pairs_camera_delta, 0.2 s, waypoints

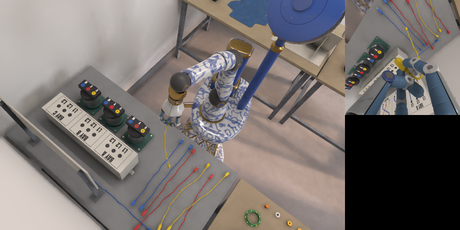R -14 32 1170, -16 61 78, -37 69 -62, 19, tips 0 28 101, 12 2 145, -13 3 145. Base. Camera 1488, 8 -48 -87

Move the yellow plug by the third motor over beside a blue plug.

position x=-21 y=+31 z=-16 rotation rx=-3.4 ry=-0.2 rz=+2.2 grip=-15 thumb thumb_x=+0 thumb_y=+0 thumb_z=+0 index index_x=-14 index_y=-1 index_z=-6 middle middle_x=+13 middle_y=-2 middle_z=-6 | base forward=+0 left=+0 turn_left=+0.0
